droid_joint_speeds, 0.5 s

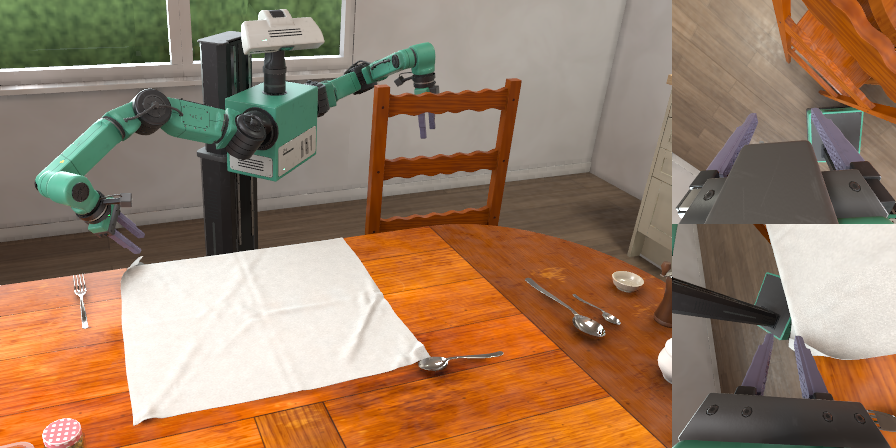R joints 54 138 -115 61 -32 105 -112, -25 -521 814, 14 61 -78, 32 -77 -55, 30. L joints 105 82 -75 124 100 -108 42, 402 328 918, 17 5 -98, 0 -100 -5, 80. Torso joints 570. Camera 937 -1568 1552, -36 82 -45, 91 42 4

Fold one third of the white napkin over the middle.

[-0.76, 0.17, 0.98, 0.98, -0.01, -0.53, 1.52, 0.62, 0.00, 0.00, 0.00, 0.00, 0.00, 0.00, 0.00, 0.00, 0.001]
